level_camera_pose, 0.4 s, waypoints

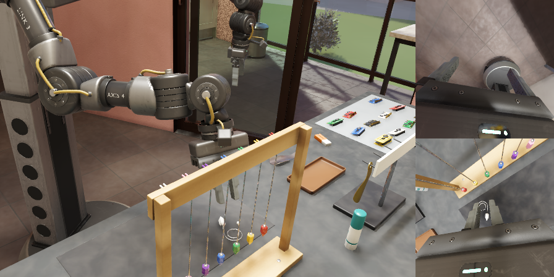R 58 482 620, 20 92 -33, -92 6 -40, 21. L 138 529 1418, 0 100 0, -26 0 -97, 110. Base. Camera 609, 2 49 87, 100 -4 0
R514621405520592467408506460021 L535632605500600500474500403110 B500500500

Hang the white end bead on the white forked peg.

R525642418505598480403500475021
